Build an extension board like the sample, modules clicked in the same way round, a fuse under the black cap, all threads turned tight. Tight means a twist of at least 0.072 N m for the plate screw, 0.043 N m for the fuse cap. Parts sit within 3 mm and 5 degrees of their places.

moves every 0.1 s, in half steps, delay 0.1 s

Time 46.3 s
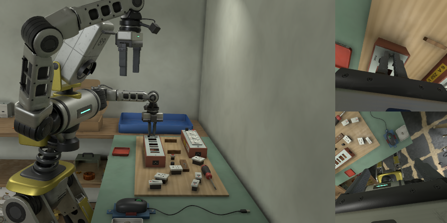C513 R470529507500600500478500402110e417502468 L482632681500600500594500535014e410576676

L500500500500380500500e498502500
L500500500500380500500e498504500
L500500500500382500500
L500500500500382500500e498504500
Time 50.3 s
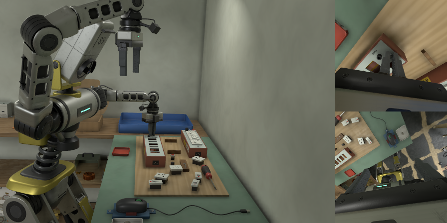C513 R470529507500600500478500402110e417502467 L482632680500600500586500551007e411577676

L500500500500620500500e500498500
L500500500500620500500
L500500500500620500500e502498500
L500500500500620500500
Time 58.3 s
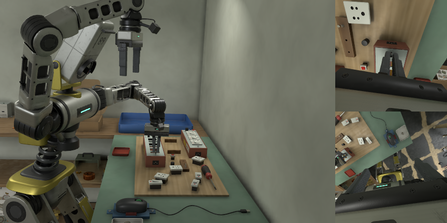C513 R470529507500600500478500402110e417502467 L491629605499600500400499501007e457567668

L500506500
L500506500
L500506500
hold
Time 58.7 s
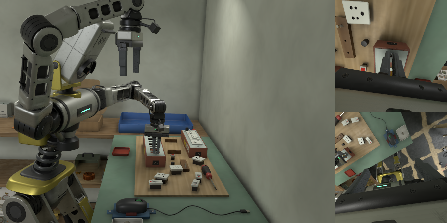C513 R470529507500600500478500402110e417502467 L491630605499600500400499501007e457567668

hold
hold
L500504500
L500508500500506498500
L500506500500546500500
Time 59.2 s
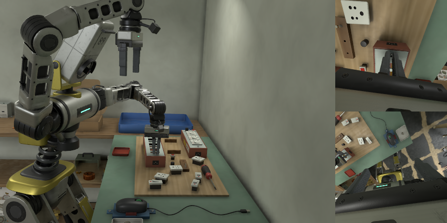C513 R470529507500600500478500402110e417502467 L491631605499600500400499502007e457567668

L500502500500590500500
L500502500500610500500
L500502500500614500500e500496498
L500502500500616500500
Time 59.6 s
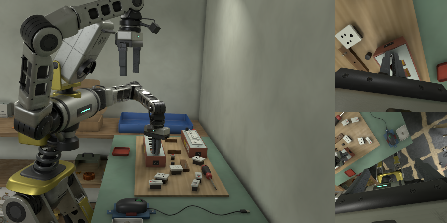C513 R470529507500600500478500402110e417502467 L491631605500600500422500562007e457568668

L500502500500616500500
L500502500500614500500
L500502500500614500500
L500502500500614500500
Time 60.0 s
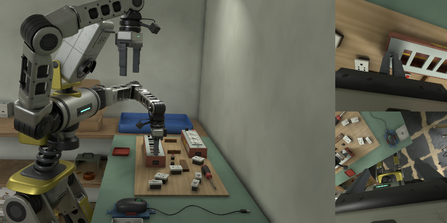C513 R470529507500600500478500402110e416501467 L491631605500600500497500600007e457568668

Re500502500 L500502500500614500500e500494500
L500500500500614500500
L500500500500614500500
L500500500500614500500
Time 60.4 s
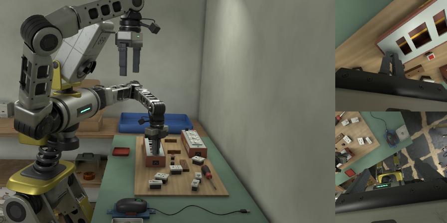C513 R470529507500600500478500402110e417502467 L491631605500600500574500568007e457567668

L500500500500614500500
L500500500500614500500
Re500502500 L500500500500614500500e500494500
L500500500500614500500
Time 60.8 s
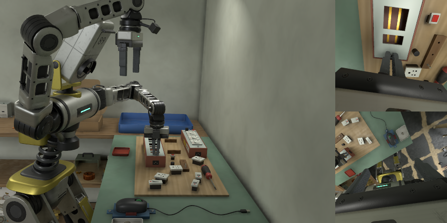C513 R470529507500600500478500402110e417502467 L491631605500600500599500488007e457568668

L500500500500614500500
L500500500500614500500
L500500500500614500500
L500500500500614500500
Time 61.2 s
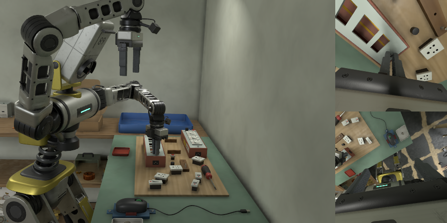C513 R470529507500600500478500402110e417502467 L491631605500600500556500417007e457567668

L500500500500614500500e501494496
L500500500500614500500
L500500500500616500500
L500498500500616500500
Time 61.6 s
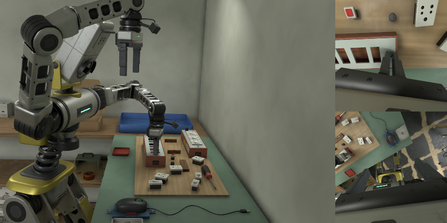C513 R470529507500600500478500402110e417502467 L491631605500600500474500404007e457567668

L500498500500606500510
L500500500500566500506
L500500500500524500500
hold
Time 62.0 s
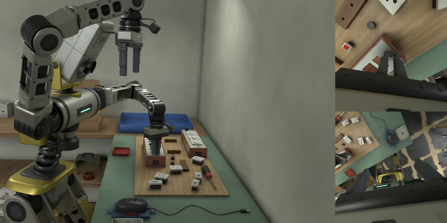C513 R470529507500600500478500402110e417502467 L491631605500600500422500437013e457567668

hold
hold
L500500500500450500500
L500500500500400500500
L500500500500382500500e500496498
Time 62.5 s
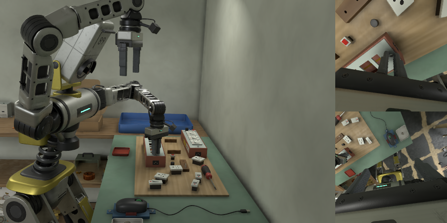C513 R470529507500600500478500402110e417502467 L491631605500600500441500420013e457567668

L500500500500382500500
L500500500500382500500
L500500500500382500500
L500500500500382500500
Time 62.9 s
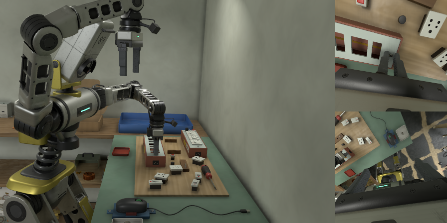C513 R470529507500600500478500402110e417501467 L491631605500600500525500403013e457567668

Re500502500 L500500500500382500500e500496500
L500500500500382500500
L500500500500382500500
L500500500500382500500
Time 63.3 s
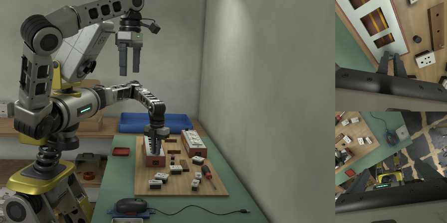C513 R470529507500600500478500402110e417502467 L491631605500600500591500458013e457567668

L500500500500380500500
L500500500500380500500
Re500502500 L500500500500382500500e500494500
L500500500500382500500
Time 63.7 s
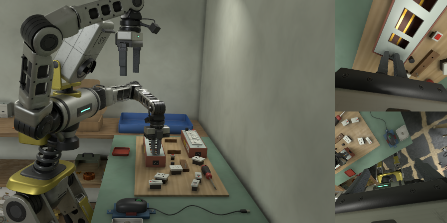C513 R470529507500600500478500402110e417501467 L491631605500600500589500545013e457568668

L500500500500382500500
L500500500500382500500
L500500500500382500500
L500500500500382500500
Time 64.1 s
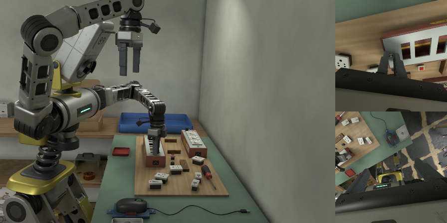C513 R470529507500600500478500402110e417502467 L491631605500600500521500598013e457567668

L500500500502382500500e500496498
L500500500502382500500
L500500500500382500500
L500500500500382500500
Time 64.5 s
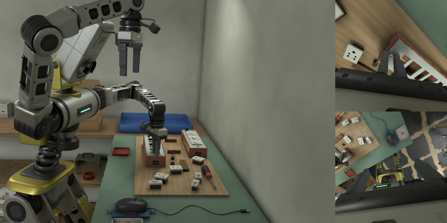C513 R470529507500600500478500402110e417502467 L491631605500600500438500578013e457567668

L500500500500380500500
Re500502500 L500500500500380500500e500496500
L500500500500390500487
L500500498500432500500
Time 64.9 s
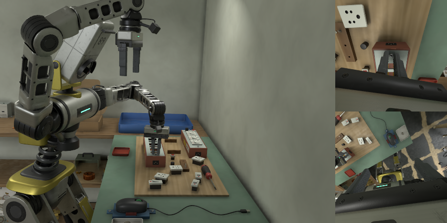C513 R470529507500600500478500402110e417502467 L491631606500600500400500501012e457567668

L500500500500476500500
hold
L500500500500508500500
L500500500500550500500
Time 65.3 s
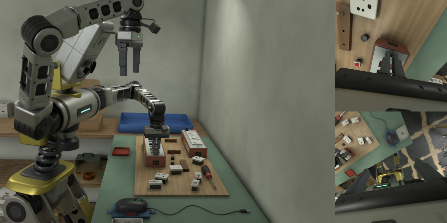C513 R470529507500600500478500402110e417502467 L491631605500600500402500481007e457567668

L500500500500594500500
L500500500500614500500
L500500500500618500500
L500500500500618500500e500494498
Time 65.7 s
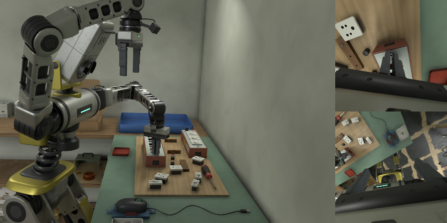C513 R470529507500600500478500402110e417502467 L491631605500600500412500548007e457568668

L500500500500618500500
L500500500500618500500
L500500500500618500500
L500500500500620500500
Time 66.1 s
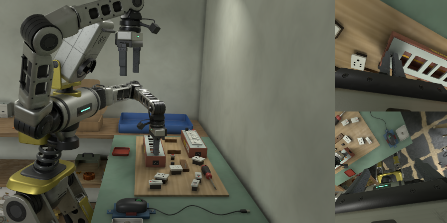C513 R470529507500600500478500402110e417501467 L491631605500600500482500598007e457567668

L500500500500620500500
Re500502500 L500500500500618500500e500494500
L500500500500618500500
L500500500500618500500
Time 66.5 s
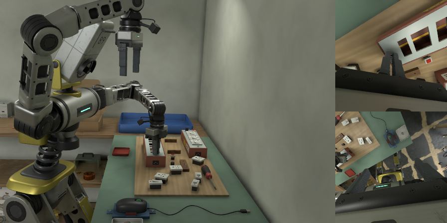C513 R470529507500600500478500402110e417501467 L491631605500600500565500576007e457567668

L500500500500618500500
L500500500500618500500
L500500502500618500500
Re500502500 L500500502500618500500e500494500
